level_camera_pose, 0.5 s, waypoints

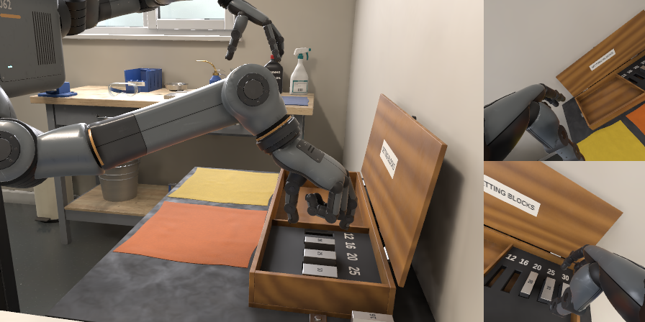R 121 258 588, 4 99 15, 93 2 -37, 40, tips 17 8 124, 27 85 125, 6 44 75, -13 40 67. L 29 31 1051, 0 100 0, -99 0 11, 96, tips 17 13 122, 29 -106 123, 6 -107 125, -18 -107 121. Base. Camera 368, 0 27 96, 100 -1 0
R530565397504599515593502463040t500500500i500500500m500500500r500500500 L507508513500600500401500511096t500500500i500500500m500500500r500500500 B500500500

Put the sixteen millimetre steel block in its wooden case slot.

R535565369501600504593501463039
